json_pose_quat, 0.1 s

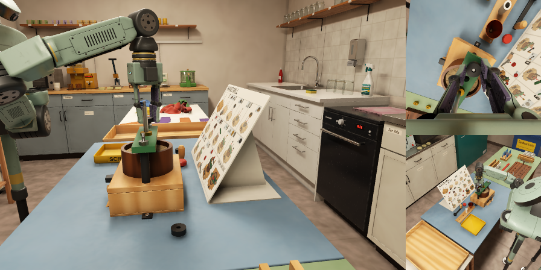R 596 -230 198, -1 0 -100, 94 33 -1, 29. Base. Camera 545 -1021 337, 25 94 -25, 96 -26 -1
{"arm": {"position": [0.596, -0.230, 0.198], "rotation": [0.003, -0.579, -0.815, 0.003], "gripper": 0.029}, "base": [0.000, 0.000, 0.000]}

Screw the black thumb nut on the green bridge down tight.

{"arm": {"position": [0.597, -0.229, 0.197], "rotation": [0.003, -0.772, -0.636, 0.002], "gripper": 0.024}}
